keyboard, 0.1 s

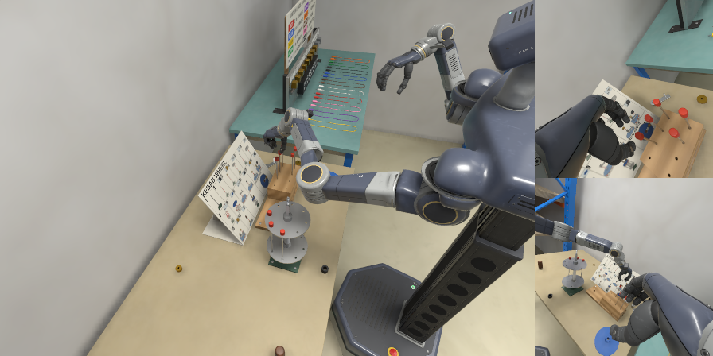R 438 520 971, -23 91 -35, -97 -26 -3, 50, tips 15 14 124, 21 80 125, 4 79 126, -12 80 122, -28 82 109. L 15 759 939, 0 100 0, 66 0 -75, 32, tips 15 -23 124, 24 -70 125, 7 -71 125, -10 -40 66, -21 -40 59. Base. Camera 1753, -3 71 71, 100 4 0

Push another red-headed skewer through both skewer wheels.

R> x1 L> a1 f13 w1 x3 thumb -1 3 0 index 0 -1 0
